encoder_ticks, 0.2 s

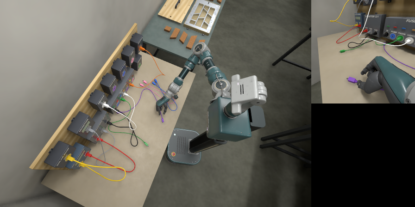R joints 65 74 -111 123 -139 6 -112, 363 -107 53, -19 60 -78, 95 32 1, 10, tips 15 29 124, 15 64 128, 6 44 74, -10 40 66, -21 39 59. Torso joints 777. Base. Camera 460 327 1211, -3 -40 -91, -99 -12 9
2791,2891,782,3446,466,2120,778,10,15,29,124,15,64,128,6,44,74,-10,40,66,-21,39,59,777,0,0,2048

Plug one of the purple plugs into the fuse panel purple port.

2696,2881,871,3450,411,2144,813,11,16,29,124,13,69,127,6,44,74,-10,40,66,-21,39,60,777,0,0,2048
